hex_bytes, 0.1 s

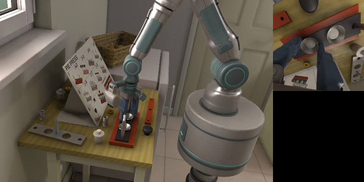R 18 663 972, -6 100 -6, -72 -8 -69, 50. Base. Camera 710, 5 47 88, 99 -11 0

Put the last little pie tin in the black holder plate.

7FA80080080080080051D800800800
